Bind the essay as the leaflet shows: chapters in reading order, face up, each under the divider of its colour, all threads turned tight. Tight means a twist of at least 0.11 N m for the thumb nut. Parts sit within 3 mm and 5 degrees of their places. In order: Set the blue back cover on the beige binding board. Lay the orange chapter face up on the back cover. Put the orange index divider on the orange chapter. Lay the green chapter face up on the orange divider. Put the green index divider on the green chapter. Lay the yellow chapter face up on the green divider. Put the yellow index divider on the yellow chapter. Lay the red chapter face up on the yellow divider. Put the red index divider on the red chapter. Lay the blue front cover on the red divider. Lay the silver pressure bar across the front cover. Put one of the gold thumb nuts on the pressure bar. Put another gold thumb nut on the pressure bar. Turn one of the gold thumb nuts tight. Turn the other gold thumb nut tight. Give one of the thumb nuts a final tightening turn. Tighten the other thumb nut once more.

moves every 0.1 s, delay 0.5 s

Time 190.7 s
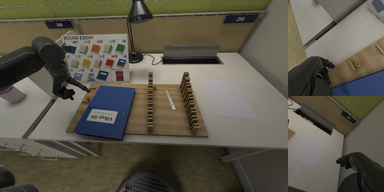C550 R631527274500600500521500598096t515488623i521606624m504606625r487607622l472604602e629528190 L415592333542591496590458508071t515512623i516394624m506458576r490460566l479461560e371546274 E513540

L501498500500502501500t500498501i500501500
L509495501501508501500t500493501i500505501
L518492502501516502500t500490502i500505501
L527490503502524503500i500502500
L532488504502529504500t500494500
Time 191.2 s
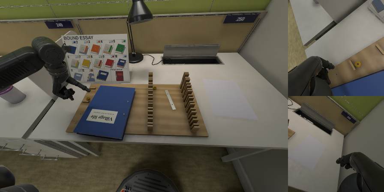C550 R631527274500600500521500598096t515488623i521606624m504606625r487607622l472604602e629528190 L415592333542591496590458508071t515512623i515396624m506456574r490460566l479461560e371546274 E513540

L535486504502531504500
L536486504503532504500t500497499i500499498
L536488504503532503500t500496499i500503498e514490517
L536490504503531503500t500496499i499501499
